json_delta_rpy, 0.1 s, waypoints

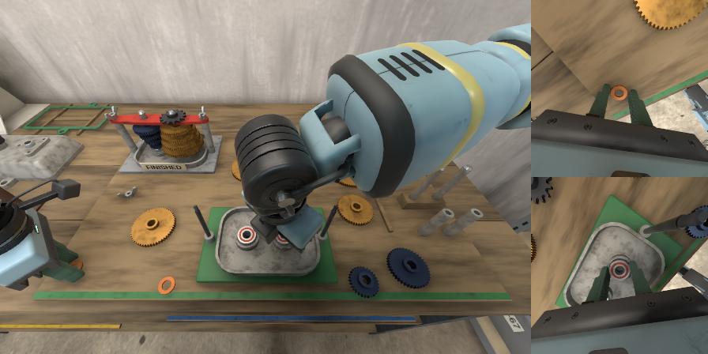R 385 -35 52, 12 -13 -98, -71 -71 1, 34. L 336 346 24, 0 0 -100, -71 -70 0, 33. Base. Head 0 49. Camera 219 0 396, 66 0 -75, 0 -100 0

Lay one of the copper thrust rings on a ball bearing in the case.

{"right": {"position": {"x": 0.5, "y": 0.3, "z": -0.9}, "rotation": {"roll": 0.1, "pitch": 0.3, "yaw": 0.5}, "grip": 0.22}, "left": {"position": {"x": 0.4, "y": 0.1, "z": -2.6}, "rotation": {"roll": 0.0, "pitch": 0.4, "yaw": 0.0}, "grip": 0.00}, "base": {"forward": 0.6, "left": 0.2, "turn_left": 0.0}, "head": {"pan": -0.3, "tilt": 0.1}}
